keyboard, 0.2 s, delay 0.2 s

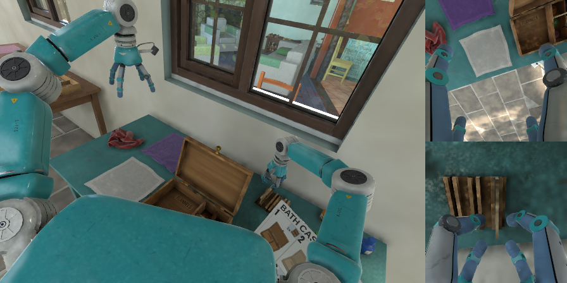R 333 690 626, -1 100 1, -5 -1 100, 40, tips 0 -27 123, 27 0 123, 0 27 123, -26 0 123. L -242 305 666, 0 100 0, 98 0 -20, 126, tips 0 73 123, 73 0 123, 0 -73 123, -73 0 123. Base. Camera 811, 6 61 79, 100 -10 0

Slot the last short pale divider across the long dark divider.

R> f8
